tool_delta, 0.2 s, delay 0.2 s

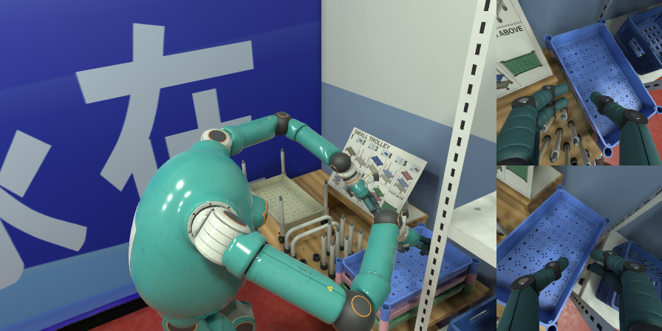R 442 804 845, 54 77 35, 79 -31 -54, 31, tips 0 -24 146, 12 24 147, -12 24 147. L 389 809 1052, 53 83 -18, -12 -14 -98, 32, tips 0 25 146, 12 -24 147, -12 -24 146. Base. Camera 1660, -5 48 88, 99 10 0

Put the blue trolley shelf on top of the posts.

R511521517492499529501t500500500i500500500m500500500 L504503513523484479499t500500500i500500500m500499500
